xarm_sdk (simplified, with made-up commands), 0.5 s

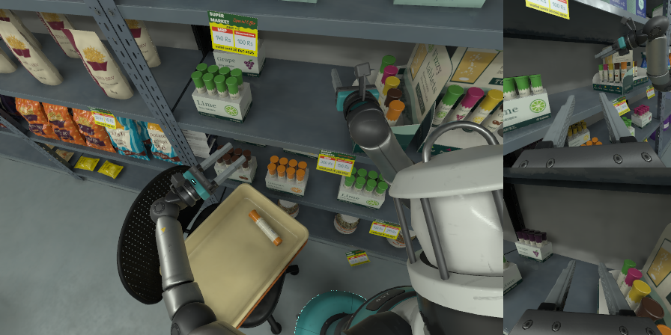R 521 -241 1110, 85 -47 -24, -48 -88 1, 44. L 528 84 1000, 22 -97 9, -97 -22 -1, 47. Camera 105 174 1600, 51 -15 -85, -46 -88 -11
right.set_servo_cartesian([521.0, -241.4, 1110.4, 178.7, -76.0, -27.4])
right.set_gripper_position(469)
left.set_servo_cartesian([527.9, 83.8, 999.8, -6.2, -84.8, 109.1])
left.set_gripper_position(496)

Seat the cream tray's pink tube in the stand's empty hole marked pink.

finish()
